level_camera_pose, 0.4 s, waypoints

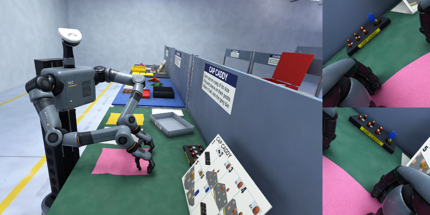R -52 648 857, 2 100 1, 100 -2 6, 29, tips 17 24 123, 26 70 125, 6 70 124, -15 70 121. L -58 648 1022, 1 100 -1, -100 1 -6, 32, tips 17 -23 123, 26 -72 125, 6 -70 125, -13 -41 66. Base. Camera 665, 2 33 94, 100 -6 0
R487662464502600501600498506029t500500500i500500500m500500500r500500500 L485662506501600499400501494032t500500500i500500500m500500500r500500500 B500500500

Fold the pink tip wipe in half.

R485659464502600501600498507079t500472500i503524500m500524500r498524500 L484659506500600500400500493080t500525500i503475500m500471500
